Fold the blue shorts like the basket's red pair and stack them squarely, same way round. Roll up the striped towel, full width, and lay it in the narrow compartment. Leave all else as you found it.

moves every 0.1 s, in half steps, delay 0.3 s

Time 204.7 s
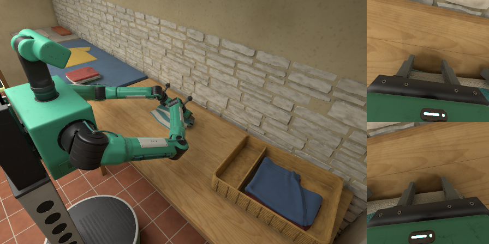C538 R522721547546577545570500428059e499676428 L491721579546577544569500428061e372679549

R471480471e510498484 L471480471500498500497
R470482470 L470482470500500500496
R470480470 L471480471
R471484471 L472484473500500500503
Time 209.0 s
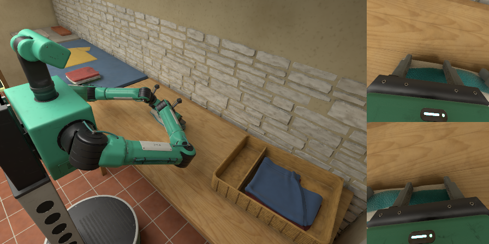C538 R505715530546577545570500428072e507675417 L474715563547576545569500428072e357682551

R467496467 L476494476
R467500467 L476498478
R468500469 L478500477
R468500469 L478498477e490498502
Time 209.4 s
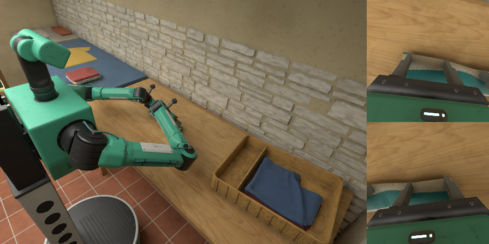C538 R497712523546577545570500428072e508675413 L468712557547576545569500428072e353682552

R468494469 L476494478
R474470472 L477470480
R483448482 L481450478
R491458491 L489458485
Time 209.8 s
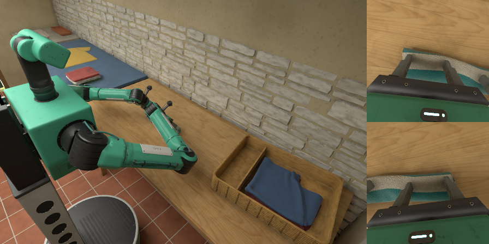C538 R491712517546577545570500428072e508677410 L464712553547576545569500428072e349682552

L495484494
R499498498
hold
hold
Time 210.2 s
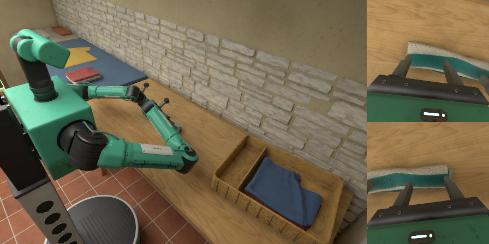C538 R488705514546577545570500428072e509676410 L460705549547576544569500428072e348680554

hold
R503496501498496501500 L499496503498496501500
R508494503496490500503 L502494508494490501503
R513492505491484500500 L503492512492484502500
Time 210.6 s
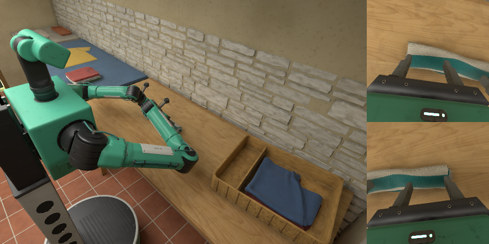C538 R488705514546577545570500428072e509676410 L461705550547577544569500428072e348680554

R515492504489478501500 L504492514489478501500
R516492506487474501500 L506492517487474500500
R519490507485472500504 L505490520485472500503
R519490507483470501500e515466500 L504492518483470501500
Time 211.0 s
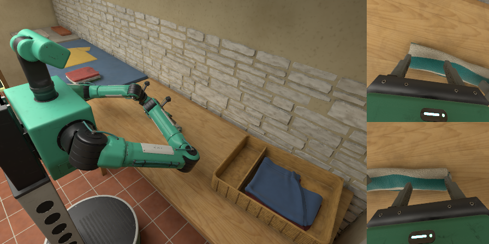C538 R490704515542579545576497435075e511673409 L461704552542579545575497434075e350680553

R517492508485472500500e513468500 L503492516483470501500
R514494507486472502500 L504494514485472500500e529486502
R511494506485470500504 L503494512485472500504e527470511
R510494502485470500500 L502494510485472500500e526466512
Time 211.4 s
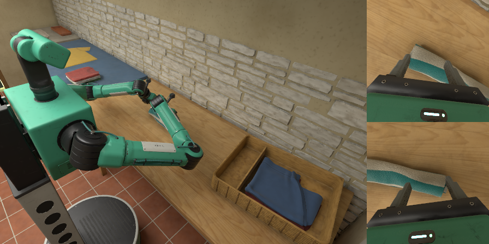C538 R494703516532584543587491452079e514668408 L462703556532584543587491452078e356681552

R507494501485470500500 L502494508483470501500e526470508
R504496500483472501500 L500496504483470501500e526480503
R503498501483472501503 L498498501483472501504e522486501
R499500498485470500500 L497500499485472500500
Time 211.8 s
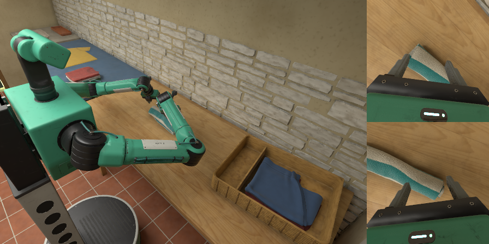C538 R496702518523589540595487473083e516662409 L463702559523589539595487473082e361676554

R496498497486470502500 L496498497485472500500e520488500
R494500496486472502500 L497500495485472500500
R494500496485472500504 L499498494485470500503e518488500
R495500498485470500500 L498502492483470501500
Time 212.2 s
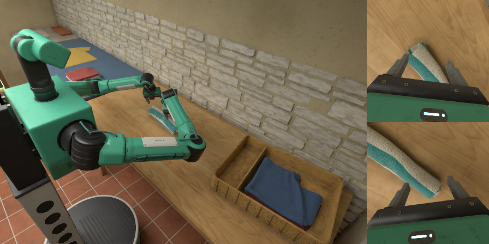C538 R497702518514593533599486496086e516658411 L463702560514593532599486496086e365673554

R495500498485470500500 L499500494483472501500e518488500
R495502498483472501500 L500504491483472501500
R493502499483472501503 L500502491485472500504e517490499
R493502499485470500500 L500504491485470500500e516492497
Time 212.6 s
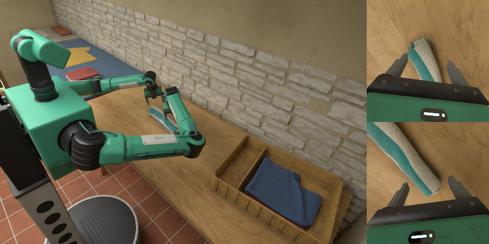C538 R496702518507597524598488519090e516655414 L463703558508597524597488519089e368671554

R492504497485470500500 L500502491485470500500e517490499
R494506496485472500500 L501504488483472501500e514498496
R495506498485472500503 L502504490483472501503e513494499
R493506499485472500500 L502508490485472500500e512498497
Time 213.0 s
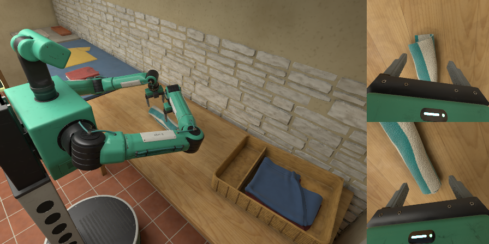C538 R495703518502599514591492540093e515653419 L463704557503599514591492540093e370669554

R496512500487474500500 L503512492487474500500
R496534500491484500500 L503534492491484500500
R496556500 L502556495
R497564499 L500564496
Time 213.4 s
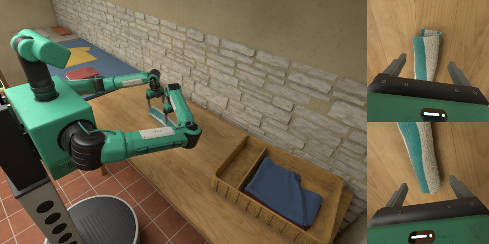C538 R494705518500600502581498559096e512651424 L464705555500600502581498559096e372669554

R499556498 L501556497
R499542498 L499542498
R499530498 L499528498
R499516498 L499514498
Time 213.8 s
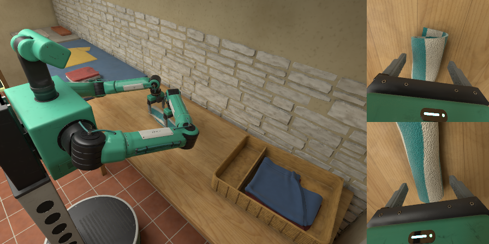C538 R493717518500600499578500562096e510655426 L464717554500600499578500563096e372673552

L499504498
hold
hold
hold
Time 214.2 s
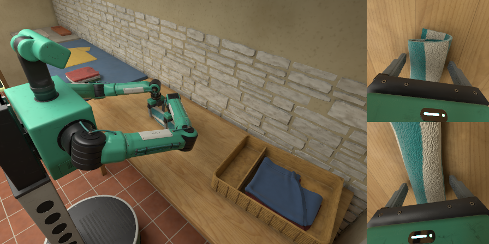C538 R493722518500600500578500562096e509659426 L464722554500600500578500562096e371676550

hold
hold
L498496501
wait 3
R499498498500500500484 L498498496500500500484
R496498497500500500470 L498498496500500500470
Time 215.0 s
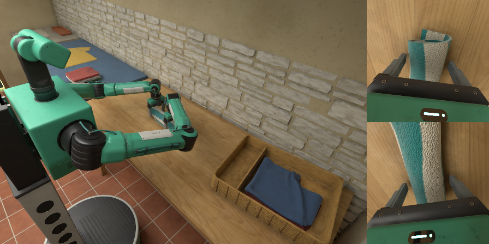C538 R493722518500600500578500562096e509659426 L464722555500600500578500563096e371676551

L498498496
R496498495500500500486 L496498495500500500479
R495498494 L493496494
R491496491500500500490 L492496493500500500490
R489496492500500500490 L491496491500500500490
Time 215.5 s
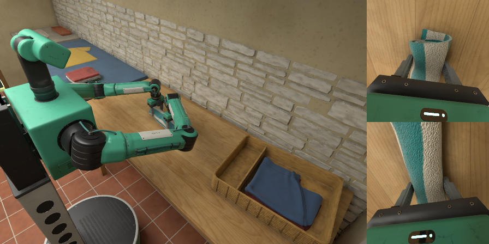C538 R493722518500600500578500562066e509659426 L464722555500600500578500563066e371676551

R489496492500500500490 L491498491500500500490
R492498493500500500490 L492496493500500500490
R492496493500500500490 L492496493500500500494
R496494495 L493494494
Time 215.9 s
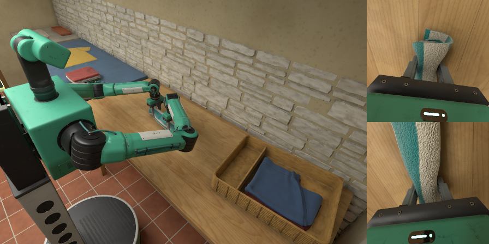C538 R492722517500600500578500562043e509659425 L463722553500600500578500563043e370676551

R496490497500500500497 L496492497
R499484498 L497484499
R499476498 L499476498
R499466498 L499466498
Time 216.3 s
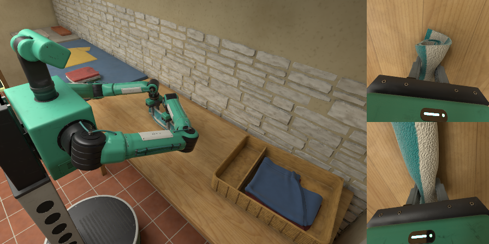C538 R490721516500600500578500562031e510659425 L462721552500600500578500563028e369676551

R499458498 L499456498
R499450498 L499448498
R498446496 L496446497
R498446496 L498448496e510470511
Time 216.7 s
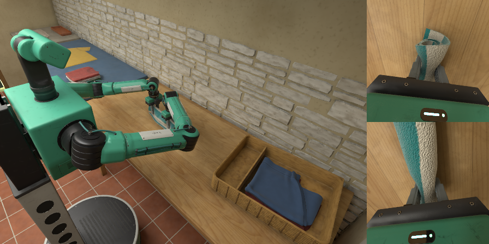C538 R490717516500600500578500562030e510656425 L461717552500600499578500563028e369675552

R499450498 L499452498e508458516
R499458498 L499458498e505460515
R499470498 L499468498e505468511
R499484498 L498484496
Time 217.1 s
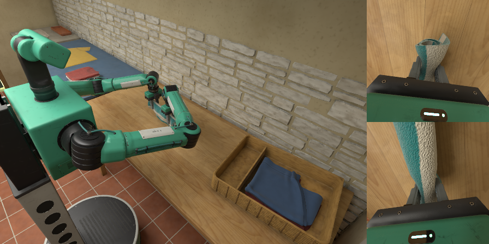C538 R490707516500600500578500562030e512652425 L461706552500600500578500563028e370670554

R501492497 L499492498
hold
hold
hold
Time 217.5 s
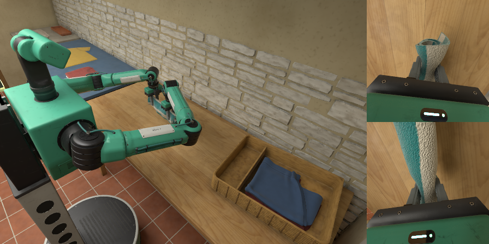C538 R490700516500600500578500562030e512648425 L462700552500600500578500563028e370663557

hold
hold
hold
hold
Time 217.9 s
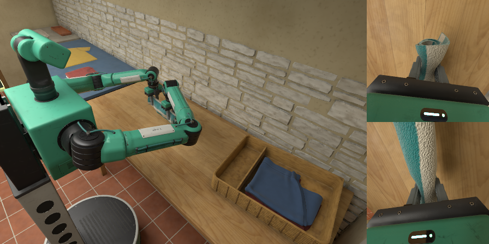C538 R491700516500600500578500562030e512648425 L461700552500600499578500563028e370663557

hold
hold
hold
hold
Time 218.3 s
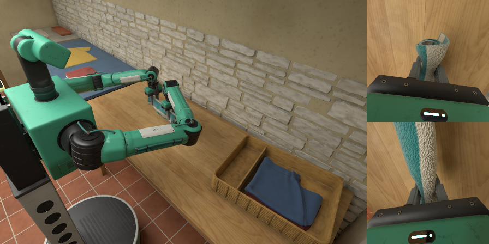C538 R491700516500600500578500562030e512648425 L461700552500600499578500563028e370663557

hold
hold
hold
hold
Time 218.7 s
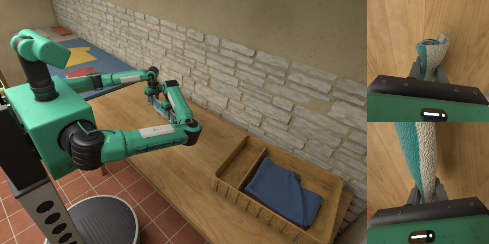C538 R491700516500600500578500562030e512648425 L461700552500600499578500563028e370663557

hold
hold
hold
hold
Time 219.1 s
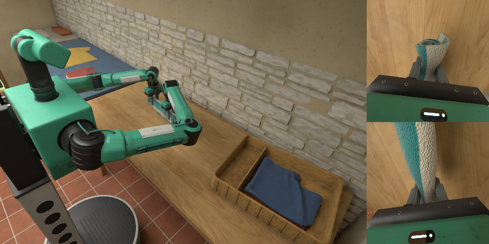C538 R491700516500600500578500562030e512648425 L461700552500600499578500563028e370663557

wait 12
R495492494500504500500 L501492497502506499500
R490484489500510500500 L504484498503510501500
R486474484500516500500 L506474499501516502500e513472505
R480468481501520502500 L508468498500520500500e511458510
R476466478500524500500 L511464499500524500500e514460507
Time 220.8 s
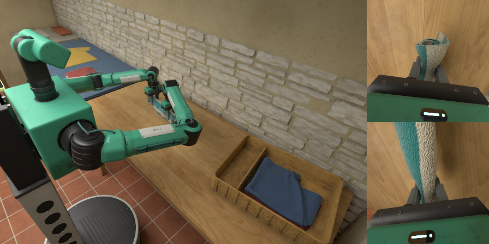C538 R490699515500600499579500561030e512648425 L462699552500600500580500561028e370663557

R474464477500528500500 L512464497500528500500
R474466477500528500500 L514464496500530500500
R474468477500528500500 L514468496500528500500
R473470480500528500500 L515470495500528500500e520468500
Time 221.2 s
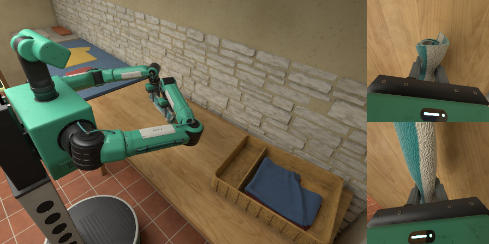C538 R486693511500600500588500548030e514647423 L464693553500600500588500548028e372656558

R471472480500528500500 L516472492500528500500e521458501
R471474480500528500500 L516472492502528499500e520464500
R470476483500528500500e504484498 L515476491502528499500
R471478485500528500500e504468500 L515480491500528500500
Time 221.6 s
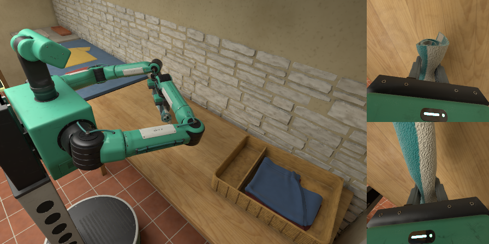C538 R481687507500600500596500528029e515645422 L467687552500600500596500528028e375651558

R471482485500528500500e503476501 L515480491500528500500
R472484487500528500500 L516482488500528500500
R470486488498528501500 L516484486500528500500
R471486489498526501500 L516488486500528500500
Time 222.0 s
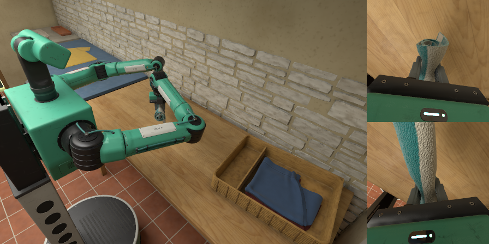C538 R475682504500600500600500508029e515641421 L471682551500600500600500508028e379645558

R471490489500526500500 L516490486502528499500
R473492490500526500500 L515492484502526499500
R477494493500522500500 L513494485500522500500
R482496495500518500500 L509496487500518500500
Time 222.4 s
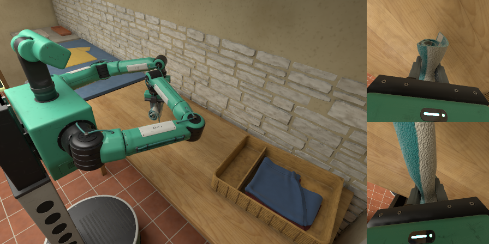C538 R469680502500600499599500488029e515639423 L475680548500600500599500487028e383643557

R487498495500514500500 L505498491500514500500
R492498497 L502498495
hold
hold
